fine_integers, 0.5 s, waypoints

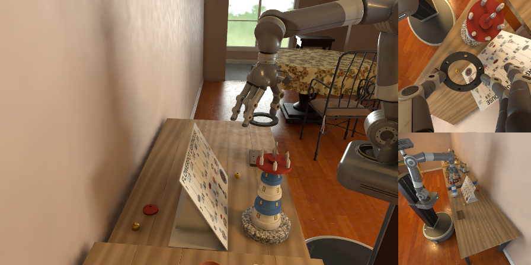R 424 278 380, 0 -1 -100, 40 92 0, 80, tips 0 -56 176, 30 95 176, 0 48 178, -30 95 176. Base. Camera 72 1185 759, 50 -75 -43, -83 -56 1
42384,27810,38034,6438,30695,-74,8004,0,-5568,17606,3034,9517,17598,0,4766,17825,-3034,9547,17629,0,0,0

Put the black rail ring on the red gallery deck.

34312,36002,39954,1040,31412,-139,6450,0,-4427,17580,3034,9553,17627,0,3033,17553,-3034,9597,17611,1,1,-1
